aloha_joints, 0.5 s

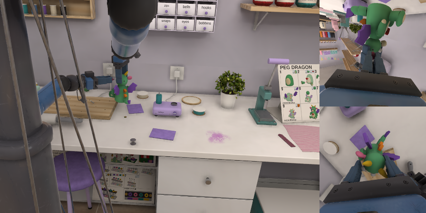R joints -25 57 38 0 -96 -66, 666 53 183, 0 0 -100, -100 -1 0, 66. L joints 6 2 92 82 -49 -84, 611 100 190, 73 -68 -6, 68 73 3, 10. Torso joints 676. Base. Camera -530 -437 626, 88 21 -42, 25 -97 4
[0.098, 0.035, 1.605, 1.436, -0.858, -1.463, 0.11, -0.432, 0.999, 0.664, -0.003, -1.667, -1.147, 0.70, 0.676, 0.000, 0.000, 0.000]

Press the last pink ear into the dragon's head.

[0.070, 0.053, 1.581, 1.427, -0.822, -1.453, 0.00, -0.433, 0.996, 0.676, -0.003, -1.676, -1.147, 0.27, 0.676, 0.000, 0.000, -0.001]
